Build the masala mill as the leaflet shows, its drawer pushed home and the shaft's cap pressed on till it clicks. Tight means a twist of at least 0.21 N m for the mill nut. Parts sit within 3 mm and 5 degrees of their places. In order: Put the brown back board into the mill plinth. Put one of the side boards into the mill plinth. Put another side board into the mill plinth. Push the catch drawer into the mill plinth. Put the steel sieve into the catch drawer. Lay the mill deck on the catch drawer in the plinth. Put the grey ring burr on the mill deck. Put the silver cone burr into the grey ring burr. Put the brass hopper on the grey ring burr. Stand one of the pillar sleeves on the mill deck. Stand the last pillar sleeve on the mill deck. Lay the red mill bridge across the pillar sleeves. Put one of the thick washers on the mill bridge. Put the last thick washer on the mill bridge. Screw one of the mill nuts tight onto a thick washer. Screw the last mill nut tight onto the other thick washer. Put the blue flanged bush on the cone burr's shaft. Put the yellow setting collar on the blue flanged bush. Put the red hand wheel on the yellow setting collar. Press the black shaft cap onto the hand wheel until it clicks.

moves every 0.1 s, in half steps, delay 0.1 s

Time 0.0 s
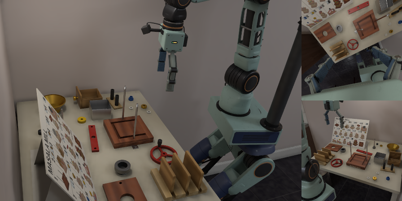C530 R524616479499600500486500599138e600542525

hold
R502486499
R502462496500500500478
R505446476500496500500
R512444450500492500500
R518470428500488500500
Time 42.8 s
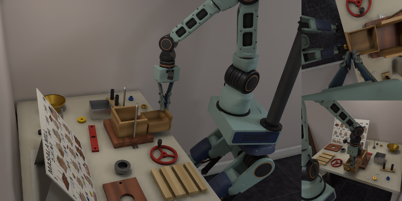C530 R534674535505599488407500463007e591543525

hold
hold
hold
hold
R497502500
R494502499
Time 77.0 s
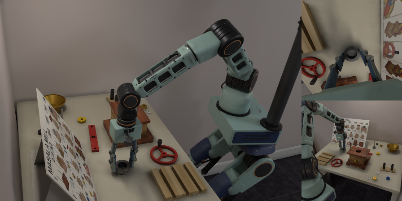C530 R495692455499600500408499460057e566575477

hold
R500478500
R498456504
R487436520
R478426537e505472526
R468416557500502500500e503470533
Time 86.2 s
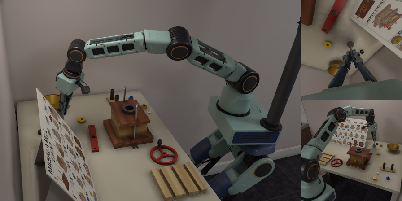C530 R433670506475596510464500407009e537588503

R586420510
R604420514
R609424515500502497500e597406502
R609422515e600416509
R609422515500502497500e601424521
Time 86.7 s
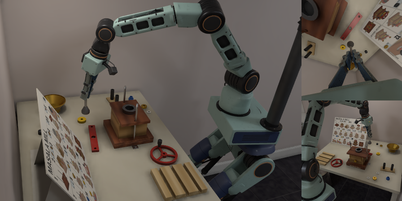C530 R459649508474596509463499407009e563560503

R611422516
R605426515502504496500
R598438513
R593470512
R588502513
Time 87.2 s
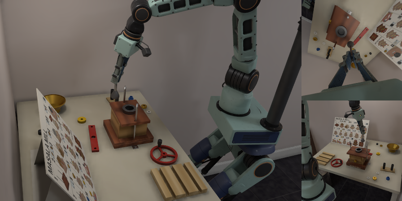C530 R487633511475596510461500408009e589545515

R564532509
R541550504
R518548504
R507534502500502500500
R501516502
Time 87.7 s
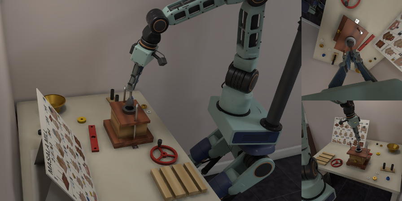C530 R497643513475596511460500408009e595543520

hold
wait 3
R500502500
R500506500
R502508499
R502510499
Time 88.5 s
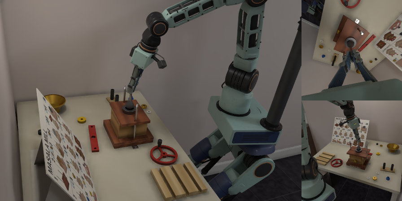C530 R497645513475596511460500408009e594543519

R500510500
R500510500
R500508500
R500508500
R500508500
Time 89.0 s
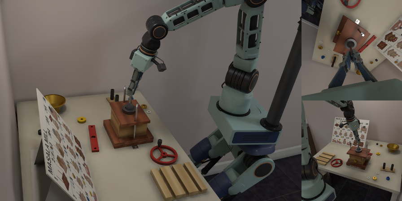C530 R497648513475596511460500408009e593544518

R500508500
R500510500
R500510500
R502510499
R502508499
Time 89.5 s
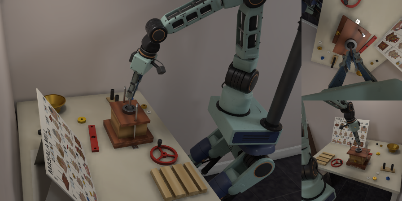C530 R497650513475596511460500408009e592544517

R500506500
hold
hold
R500500500500500500512
hold
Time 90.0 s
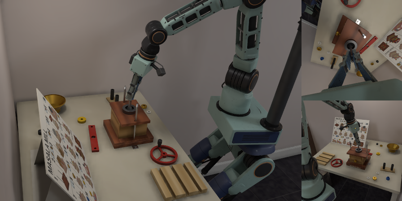C530 R497652513475596511460500408010e592544517

hold
hold
hold
hold
R500478500
R500452500
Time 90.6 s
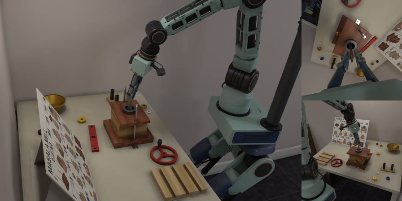C530 R497650513475596511460500408021e592544518

R500428500
R497416500500502500500
R484414505496514501500
R464424512491528504540
R443456521485544507540e471508472
